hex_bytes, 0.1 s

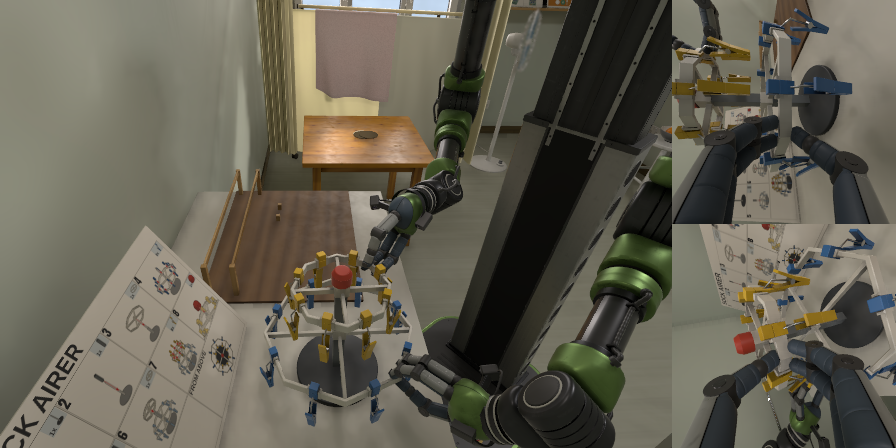R 75 441 497, -58 47 -66, 31 88 35, 7, tips 0 -12 145, 12 12 146, -12 12 146. L 123 551 346, -74 26 61, 20 97 -17, 10, tips 0 14 145, 12 -13 146, -12 -13 146. Base. Camera 662, 2 58 81, 100 -3 0

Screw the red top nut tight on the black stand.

7FA8017FE7FF7F97EEFFF8007C381880082680D8008308117EB7FE80280182580AFFF800800800800800800800800800800800800
